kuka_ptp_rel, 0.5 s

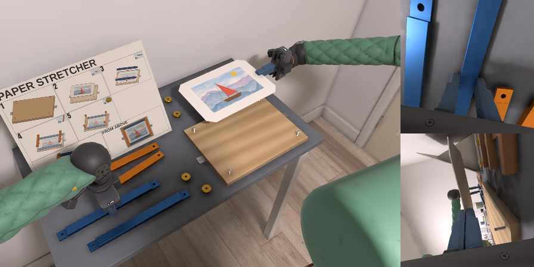R joints 95 58 -123 80 13 79 -29, 797 -373 879, -12 99 -1, 0 -1 -100, 0. L joints 87 62 -98 131 -98 82 -13, 572 251 816, 0 -1 -100, 99 13 0, 23. Torso joints 563. Base. Camera 70 242 1640, 57 -30 -76, -46 -89 1

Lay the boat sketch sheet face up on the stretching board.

R: PTP_REL {A1 -0.44, A2 12.27, A3 1.57, A4 18.06, A5 -6.97, A6 -8.88, A7 0.20}
L: PTP_REL {A1 -0.21, A2 -0.04, A3 0.20, A4 -0.18, A5 0.04, A6 0.07, A7 -0.14}
L: GRIP(0.0)
